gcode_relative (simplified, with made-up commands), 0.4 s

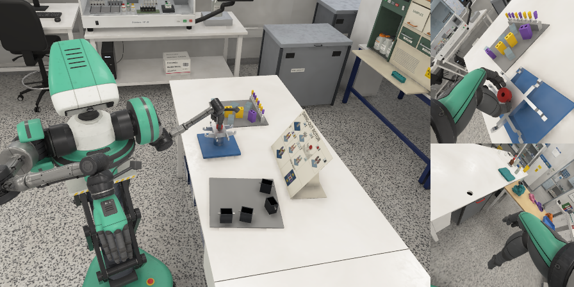R 556 -43 454, 0 0 -100, 100 0 0, 96, tips 15 -12 123, 21 106 124, 4 106 125, -13 107 122, -28 104 102. L -188 699 142, 1 1 -100, 84 -54 0, 41, tips 16 -19 124, 23 -74 125, 7 -75 125, -10 -40 64, -22 -39 58. Base. Camera 1168 -127 1245, -68 40 -61, 48 88 5

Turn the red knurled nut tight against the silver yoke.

T2 G91 G1 X0.0 Y0.7 Z1.0 A0.1 B0.4 C5.8 S40.8
T2 M100 (ring) 0.0 -0.2 1.3
